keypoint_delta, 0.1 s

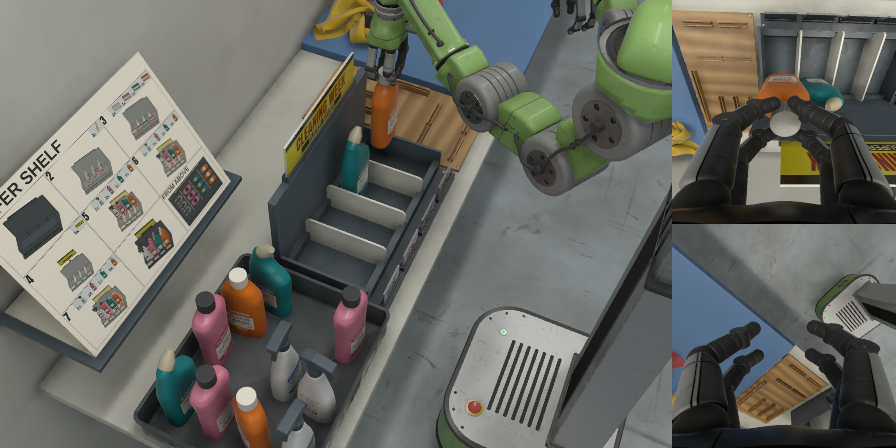R 560 1100 1461, 0 100 0, 33 0 -95, 50, tips 19 -33 146, 18 33 147, -18 33 147, -18 -33 146. L 104 1017 1170, 0 100 -2, -43 -1 -90, 6, tips 20 11 147, 18 -12 147, -18 -10 146, -18 12 146. Base. Camera 1311, 0 79 61, 100 0 0

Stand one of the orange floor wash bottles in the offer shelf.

R500500499499499505502499496t500500500i500500500m500500500r500500500 L492519511503501511497500499t498497499i500505498m500503499r500496499 B500500500
